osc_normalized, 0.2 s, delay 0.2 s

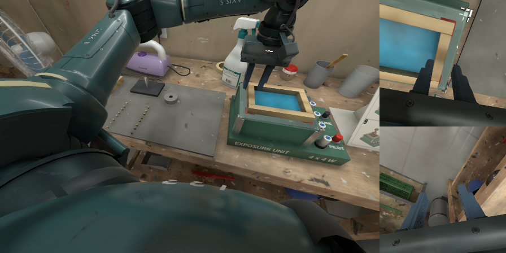R 289 -366 163, 1 -1 -100, 49 87 -1, 50. L 503 116 169, 0 1 -100, -39 92 1, 30. Base. Head 36 50. Camera 92 45 429, 52 38 -77, 59 -81 0

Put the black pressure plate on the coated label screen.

[0.000, 0.000, 0.000, 0.000, 0.000, 0.000, 0.09, -0.052, 0.266, -0.062, -0.002, -0.003, -0.014, 0.45, 0.000, 0.000, 0.000, 0.000, 0.000]
